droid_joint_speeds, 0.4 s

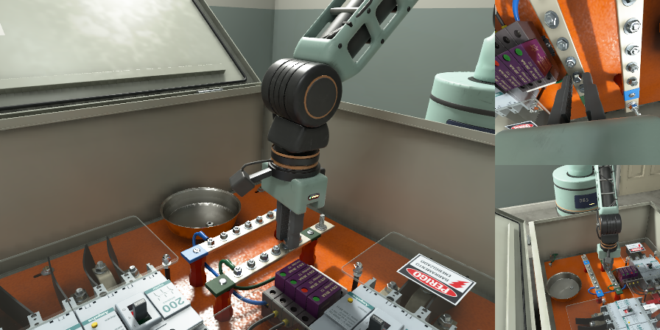R joints 1 70 -7 65 9 45 0, 717 -60 695, 0 0 -100, -17 -99 0, 15. Torso joints 91. Camera 1042 218 1005, -61 -69 -39, -76 65 2

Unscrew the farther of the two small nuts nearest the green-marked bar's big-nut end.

[-0.20, 0.05, -0.39, -0.02, 0.49, 0.09, 1.65, 0.81, 0.000]
